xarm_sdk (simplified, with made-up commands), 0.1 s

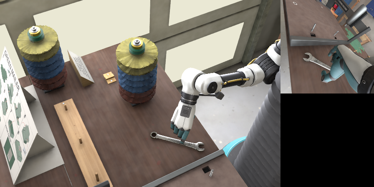R 482 -154 57, 5 5 -100, 70 71 7, 39, tips 14 9 116, 15 83 116, 7 43 74, -10 41 66, -21 39 60. Base. Camera 932 380 1242, -26 -53 -81, -90 44 0
arm.set_servo_cartesian([482.4, -154.4, 56.8, 175.8, 0.1, 135.3])
arm.set_gripper_position(344)
arm.move_thumb(14.2, 9.5, 116.2)
arm.move_index(14.9, 83.3, 116.2)
arm.move_middle(6.6, 43.4, 74.0)
arm.move_ring(-9.6, 40.5, 66.3)
arm.move_little(-21.3, 38.6, 59.8)
base.move(0.0, 0.0, 0.0)

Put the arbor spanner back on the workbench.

arm.set_servo_cartesian([461.8, -147.5, 90.4, 175.9, -0.1, 135.3])
arm.set_gripper_position(365)
arm.move_thumb(13.9, 8.2, 117.0)
arm.move_index(15.2, 85.7, 118.1)
arm.move_middle(6.7, 43.8, 73.5)
arm.move_ring(-9.6, 40.5, 66.4)
arm.move_little(-21.1, 38.6, 59.2)
base.move(0.0, 0.1, 0.0)
